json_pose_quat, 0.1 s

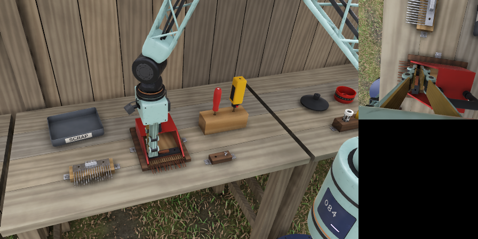R 624 -396 54, 0 0 -100, 0 -100 0, 10. Base. Camera 807 396 825, -26 -74 -61, -95 31 3
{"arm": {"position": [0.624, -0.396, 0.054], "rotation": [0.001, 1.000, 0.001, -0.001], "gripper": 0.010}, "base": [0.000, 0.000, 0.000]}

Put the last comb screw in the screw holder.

{"arm": {"position": [0.624, -0.396, 0.060], "gripper": 0.000}}
